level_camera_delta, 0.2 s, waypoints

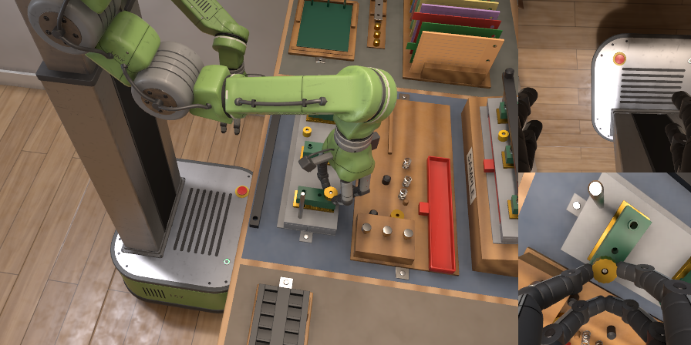R 144 801 506, -1 100 0, -41 0 91, 17, tips 17 -16 146, 18 17 146, -18 5 143, -18 -4 143. L -74 1090 954, 0 100 0, -16 0 -99, 126, tips 18 74 147, 18 -74 147, -18 -74 147, -18 74 147. Base. Camera 1692, -1 83 56, 100 1 0

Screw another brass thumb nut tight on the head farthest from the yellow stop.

R502500490500564500486t501529485i500461477m500470478r500530478 L501500500 B500500500
